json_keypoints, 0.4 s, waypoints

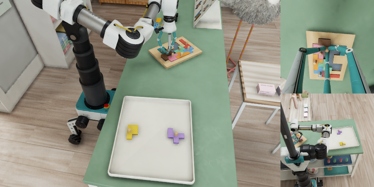R 501 57 867, 0 0 -100, -29 96 0, 8, tips 0 -11 199, 8 5 199, -9 5 198. Base. Camera 573 -977 1660, -15 65 -75, 98 19 -3
{"arm": {"points": [501.4, 56.7, 987.4, 505.3, 43.6, 867.4, 497.3, 70.0, 867.5], "thumb": [0.0, -10.7, 198.6], "index": [8.2, 4.8, 198.6], "middle": [-9.1, 5.0, 198.4]}, "base": [0.0, 0.0, 0.000]}

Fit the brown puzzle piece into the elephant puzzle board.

{"arm": {"points": [500.4, 55.9, 974.4, 503.0, 46.7, 854.3, 497.4, 65.8, 854.4], "thumb": [0.0, 0.5, 194.6], "index": [-5.9, -4.1, 192.5], "middle": [5.9, -4.8, 191.5]}, "base": [0.0, -0.1, 0.000]}
